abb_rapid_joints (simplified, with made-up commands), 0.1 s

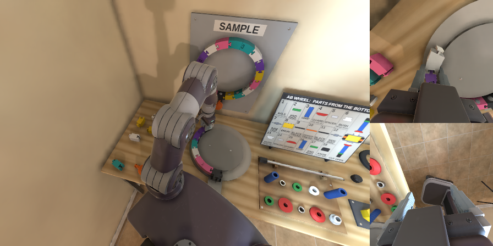R joints 55 11 23 134 1 11 8, 197 -383 835, 0 0 -100, -90 -43 0, 94. L joints 12 32 32 88 1 28 -32, 455 274 779, 1 0 -100, -32 -95 0, 31. Torso joints 629. Base. Head 40 54. Camera -2 47 1495, 45 38 -81, 64 -77 0
T_ROB_R: MoveAbsJ [55.1,11.5,23.4,134.2,1.2,10.9,8.4], v10, fine, tool0;
T_ROB_R: g_MoveTo 94.0;
T_ROB_L: MoveAbsJ [12.3,32.4,31.8,87.5,0.6,27.8,-31.8], v10, fine, tool0;
T_ROB_L: g_MoveTo 31.5;
Set_torso [629.1];
Set_base [0.0,0.0,0.0];
Set_head [40.0,54.0];

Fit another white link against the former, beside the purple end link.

T_ROB_L: MoveAbsJ [12.3,32.5,31.7,87.4,0.6,27.9,-31.7], v10, fine, tool0;
T_ROB_L: g_MoveTo 47.5;
Set_head [39.8,54.0];
